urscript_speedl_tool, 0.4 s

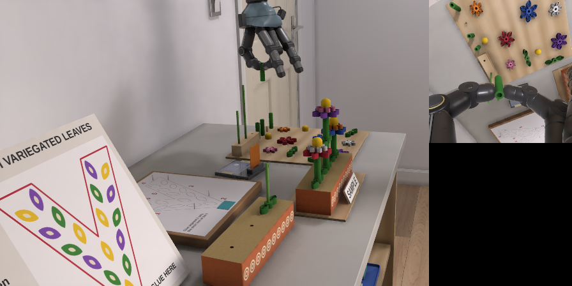R 117 216 1380, 4 100 -5, 61 -6 -79, 8, tips 0 -18 158, 30 106 171, 0 13 160, -30 101 174. Camera 442, -2 29 96, 100 7 0

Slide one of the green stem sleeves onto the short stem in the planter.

speedl(in_tool([-0.171, 0.173, 0.002, 0.00, 0.00, -0.05]), a=5)
rq_move(255)
set_thumb([0.000, 0.000, 0.000])
set_index([0.000, -0.003, 0.002])
set_middle([0.000, 0.000, 0.000])
set_ring([0.000, 0.000, 0.000])
